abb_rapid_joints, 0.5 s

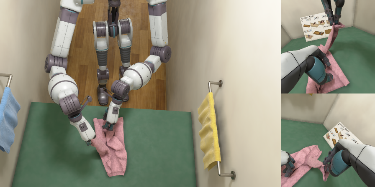R joints 37 25 -8 98 34 -87 -5, 740 -285 1022, 0 0 -100, 95 31 1, 0, tips 21 43 152, 35 55 153, 6 57 153. L joints 34 9 -49 98 12 -70 54, 616 -177 875, -4 -34 -94, -99 10 0, 30, tips 21 -33 153, 30 -83 154, 6 -84 155. Torso joints 568. Base. Camera 1182 -267 2385, -42 20 -88, 24 97 11
T_ROB_R: MoveAbsJ [37.5,24.5,-7.6,97.8,34.3,-86.9,-4.8], vmax, fine, tool0;
T_ROB_R: g_MoveTo 0.0;
T_ROB_R: Set_thumb [21.2,42.6,152.3];
T_ROB_R: Set_index [35.2,55.5,152.6];
T_ROB_R: Set_middle [6.3,56.7,152.6];
T_ROB_L: MoveAbsJ [34.1,9.5,-49.1,98.5,11.8,-70.4,54.5], vmax, fine, tool0;
T_ROB_L: g_MoveTo 30.0;
T_ROB_L: Set_thumb [21.3,-33.0,153.5];
T_ROB_L: Set_index [29.7,-83.3,154.4];
T_ROB_L: Set_middle [5.7,-83.5,154.6];
Set_torso [568.3];
Set_base [0.0,0.0,0.0];

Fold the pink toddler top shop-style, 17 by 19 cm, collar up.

T_ROB_R: MoveAbsJ [33.6,28.0,-4.2,95.9,38.9,-83.3,-10.4], vmax, fine, tool0;
T_ROB_R: Set_thumb [24.4,64.6,145.0];
T_ROB_R: Set_index [28.4,43.9,146.9];
T_ROB_R: Set_middle [6.7,52.0,149.9];
T_ROB_L: MoveAbsJ [35.1,2.0,-53.4,93.6,-2.0,-81.4,61.4], vmax, fine, tool0;
T_ROB_L: g_MoveTo 29.7;
T_ROB_L: Set_thumb [21.4,-32.3,153.5];
T_ROB_L: Set_middle [5.7,-82.8,154.6];
